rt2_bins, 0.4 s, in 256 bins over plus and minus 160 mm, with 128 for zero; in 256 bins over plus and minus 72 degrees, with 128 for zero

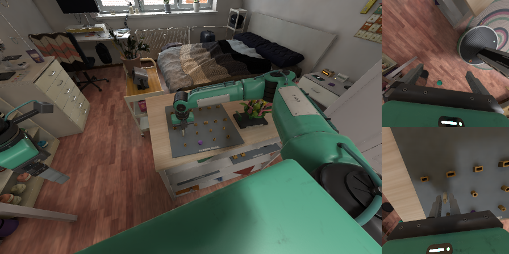R 567 -145 883, 1 0 -100, -15 -99 0, 20. L 411 285 1103, -1 1 -100, -83 -55 0, 110. Base. Camera 137 -18 1447, 60 -24 -76, -36 -93 1

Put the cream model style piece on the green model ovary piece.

0 128 128 128 128 128 129 255 128 128 128 128 128 128 0 128 128 128
